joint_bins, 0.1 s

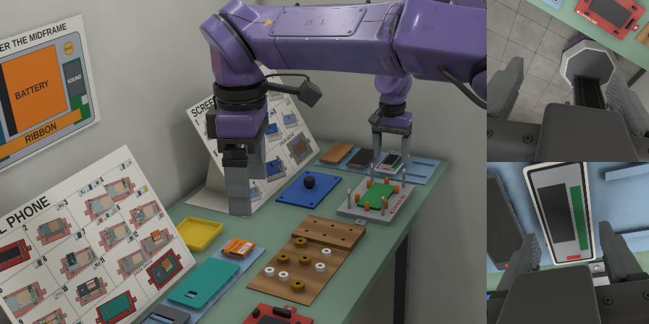R joints 139 44 -35 97 0 -29 69, 331 -589 43, 0 0 -100, -95 32 0, 66. L joints 152 36 33 89 -12 -102 57, 518 276 394, 0 0 -100, 0 -100 0, 94. Torso joints 794. Base. Camera 328 1031 803, 22 -88 -43, -97 -21 -7

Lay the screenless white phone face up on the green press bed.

125 129 130 126 128 129 128 180 128 128 128 128 128 128 128 255 128 128 128 128
